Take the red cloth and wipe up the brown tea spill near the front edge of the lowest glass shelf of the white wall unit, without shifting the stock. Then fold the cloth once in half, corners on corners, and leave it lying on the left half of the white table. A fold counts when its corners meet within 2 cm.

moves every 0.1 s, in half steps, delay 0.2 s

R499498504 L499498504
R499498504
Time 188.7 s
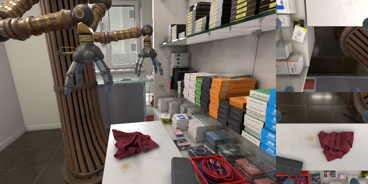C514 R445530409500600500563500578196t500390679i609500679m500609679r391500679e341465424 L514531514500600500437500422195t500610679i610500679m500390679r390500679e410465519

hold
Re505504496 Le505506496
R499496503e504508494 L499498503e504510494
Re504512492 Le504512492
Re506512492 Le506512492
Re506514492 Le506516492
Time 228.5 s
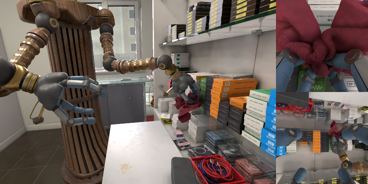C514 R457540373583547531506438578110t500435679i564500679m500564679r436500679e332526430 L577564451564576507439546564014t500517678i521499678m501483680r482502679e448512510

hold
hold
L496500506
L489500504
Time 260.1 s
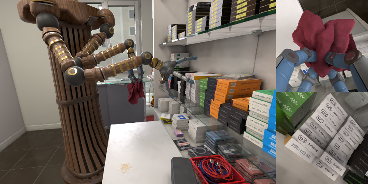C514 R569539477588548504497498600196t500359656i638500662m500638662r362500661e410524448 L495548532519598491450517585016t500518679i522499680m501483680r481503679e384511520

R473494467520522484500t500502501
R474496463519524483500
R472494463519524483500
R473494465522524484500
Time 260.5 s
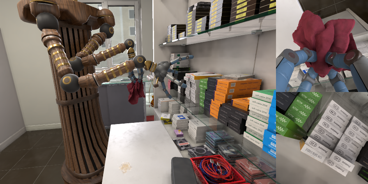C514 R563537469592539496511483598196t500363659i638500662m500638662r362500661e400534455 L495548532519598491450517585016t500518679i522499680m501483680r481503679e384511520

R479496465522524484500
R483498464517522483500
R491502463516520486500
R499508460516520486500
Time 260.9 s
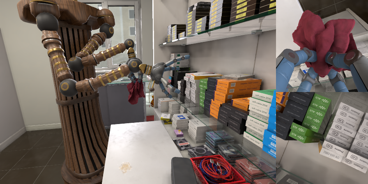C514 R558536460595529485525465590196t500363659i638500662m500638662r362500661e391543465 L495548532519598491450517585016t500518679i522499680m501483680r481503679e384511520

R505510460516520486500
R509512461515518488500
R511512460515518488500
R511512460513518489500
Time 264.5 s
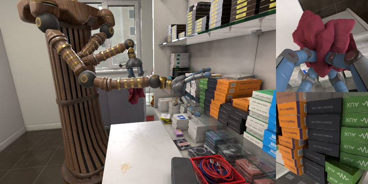C514 R584548431589514457539429559196t500364659i639501661m500638662r362500661e417533475 L495548532519598491450518585016t500518679i522499680m501483680r481503679e384511520

hold
Rt500499500
hold
Ri500495499
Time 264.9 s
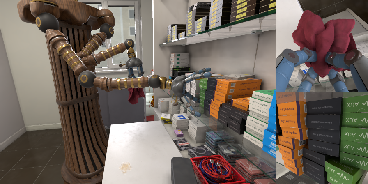C514 R584548431589514457539429559196t500364659i639501661m500638662r362500661e417533475 L495548533519598491450518585016t500518679i522499680m501483680r481503679e384511520

Rt500499499
hold
hold
hold
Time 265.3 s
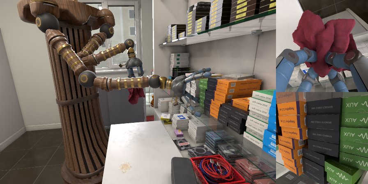C514 R584548431589514457539429559196t500363659i637500662m500638662r362500661e417533475 L495548533519598491450518585016t500518679i522499680m501483680r481503679e384511520

R497498497i503496498
R496496495496502501500
R496494495
R494494496i502496498
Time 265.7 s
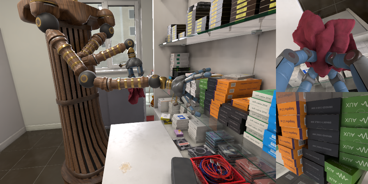C514 R584548431589514457539429559196t500363659i638500662m500638662r362500661e417533475 L495548533519598491450518585016t500518679i522499680m501483680r481503679e384511520

R488496496494500502500
R483496495
R481496494i501497499
R483498493
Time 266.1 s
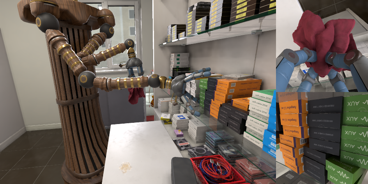C514 R583547430589514457540430559196t500363658i639499661m500638662r362500661e417533475 L495548533519598491450518585016t500518679i522499680m501483680r481503679e384511520

R483498493i500498499
R483498495
R485498495
R487496494i501498499
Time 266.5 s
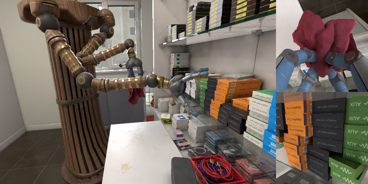C514 R580547430589514457540430559196t500363658i639499661m500638662r362500661e414535474 L495548533519598491450518585016t500518679i522499680m501483680r481503679e384511520

hold
hold
Rt500501500i502500498 L499500503
R497498503i503500498
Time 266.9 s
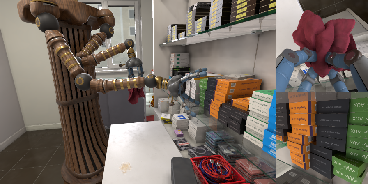C514 R578547429589514457540431560196t500363658i637498662m500638662r362500661e411536474 L495548532519598491450518585016t500518679i522499680m501483680r481503679e384511520

hold
Ri504501497
hold
hold
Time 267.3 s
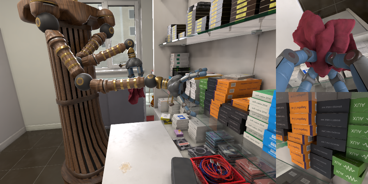C514 R578547429589514457540431560196t500364659i638499662m500638662r362500661e411536474 L495548533519598491450518585016t500518679i522499680m501483680r481503679e384511520

hold
hold
R496496508
R496494514502502499500i504500497
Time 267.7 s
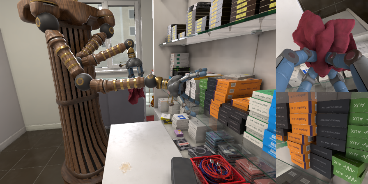C514 R578547429589514457540431560196t500364659i637500662m500638662r362500661e411536474 L495548533519598491450518585016t500518679i522499680m501483680r481503679e384511520

R499492515i502500498
R507492513i501500499
R516496509499500498500
R524498506i501500499
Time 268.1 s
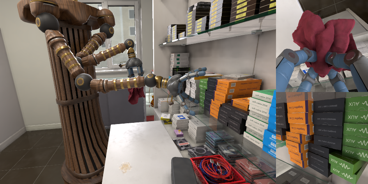C514 R578546431589514456540430559196t500364659i637500662m500638662r362500661e411537475 L495548532519598491450517585016t500518679i522499680m501483680r481503679e384511520

R523500505
R522496501
R512498498
R504498492
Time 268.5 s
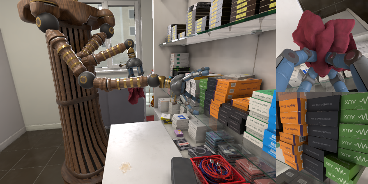C514 R583546432589513456540430559196t500364659i637500662m500638662r362500661e416534476 L495548532519598491450517585016t500518679i522499680m501483680r481503679e384511520

R499500490
R499500490
R499498492
hold
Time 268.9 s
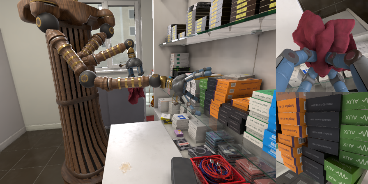C514 R584547430589514457540430559196t500364659i638501662m500638662r362500661e418532475 L495548533519598491450518585016t500518679i522499680m501483680r481503679e384511520

Ri501498500
hold
hold
Ri498498501
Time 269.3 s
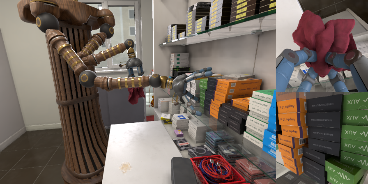C514 R584547430589514457540430559196t500364659i640501660m500638662r362500661e418532475 L495548533519598491450518585016t500518679i522499680m501483680r481503679e384511520

Ri496498502
R497498497i496497502
R495496493i496497502
R493496492
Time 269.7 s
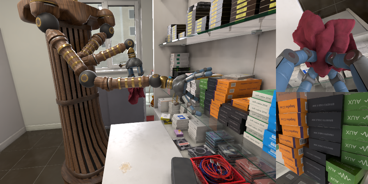C514 R584547430589514457540430559196t500364659i640501661m500638662r362500661e418532475 L495548533519598491450518585016t500518679i522499680m501483680r481503679e384511520

R491496493
R487496492
R485496493
R487496492i497497502
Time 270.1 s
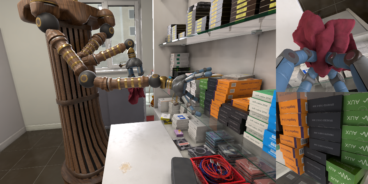C514 R584547429589514457540429559196t500364659i639500661m500638662r362500661e417532474 L495548533519598491450518585016t500518679i522499680m501483680r481503679e384511520

R489496493
hold
hold
hold
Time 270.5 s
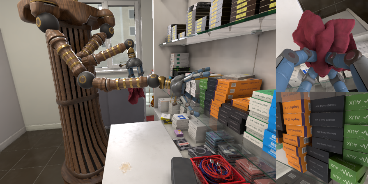C514 R582547429589514457539429559196t500364659i639501661m500638662r362500661e415534474 L495548533519598491450518585016t500518679i522499680m501483680r481503679e384511520

R496496499496500501500i496496502
R493494505
R490492508i496497502
R483490510496500501500
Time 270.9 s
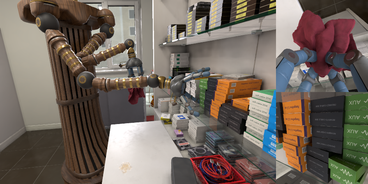C514 R581547429589514457540429559196t500364659i638500661m500638662r362500661e415534474 L495548533519598491450518585016t500518679i522499680m501483680r481503679e384511520

R469490507
R456488501
R449490499497500499500i502502499
R449488495i503502498
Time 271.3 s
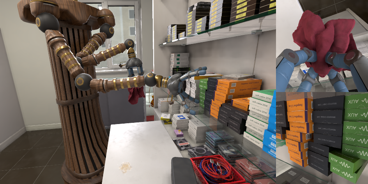C514 R576545430589514457540431560196t500364659i635497663m500638662r362500661e411537474 L495548532519598491450517585016t500518679i522499680m501483680r481503679e384511520

R461480480
R475470460i502501499
R484460444500498500500
R491456433
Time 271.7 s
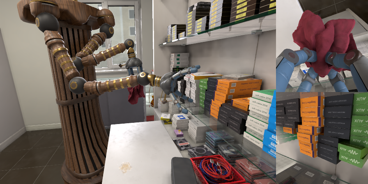C514 R567542427589514456540431560196t500364659i636499663m500638662r362500661e402542474 L495548533519598491450518585016t500518679i522499680m501483680r481503679e384511520

R497460427500496500500
R504468427
R509472423500498500500
R513476423500498500500
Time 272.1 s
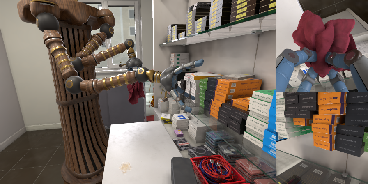C514 R566534411590514458539431561196t500364659i638500662m500638662r362500661e401539464 L495548532519598491450518585016t500518679i522499680m501483680r481503679e384511520

R512478421500496500500
R513478423
R512476421500498500500
R513476423498496501500
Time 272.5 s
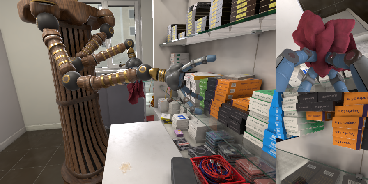C514 R568529394591513460538431562196t500364659i638500662m500638662r362500661e404531452 L495548532519598491450518585016t500518679i522499680m501483680r481503679e384511520

R513476423
R511478424501498502500
R511480435501498502500
R508482446
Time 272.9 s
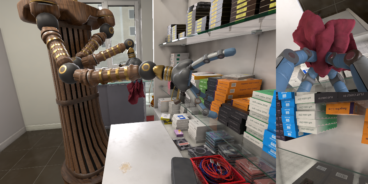C514 R572525376591513461536431563196t500364659i638500662m500638662r362500661e408519439 L495548532519598491450518585016t500518679i522499680m501483680r481503679e384511520

R503488471
hold
hold
R500496506500498500500
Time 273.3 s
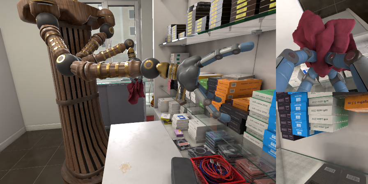C514 R573522366592514462536431563196t500364659i638500662m500638662r362500661e411508431 L495548532519598491450517585016t500518679i522499680m501483680r481503679e384511520

hold
hold
hold
hold
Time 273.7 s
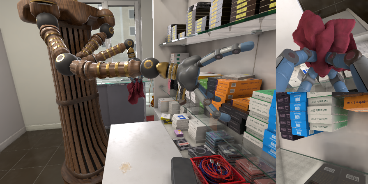C514 R573522366592514463536431563196t500364659i638500662m500638662r362500661e411507430 L495548532519598491450518585016t500518679i522499680m501483680r481503679e384511520

hold
R500496506
hold
hold
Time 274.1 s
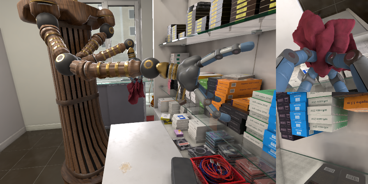C514 R573522366592514463536431563196t500364659i638500662m500638662r362500661e411507430 L495548532519598491450517585016t500518679i522499680m501483680r481503679e384511520

hold
R505498502
R511500500
R515502501502500499500
